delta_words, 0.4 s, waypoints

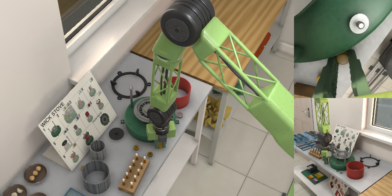R 61 1448 997, 0 100 0, 99 0 17, 20. Base. Camera 1445, 0 75 66, 100 0 0

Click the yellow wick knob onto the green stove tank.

R up 5 tipaway 0 close 8 B500500500
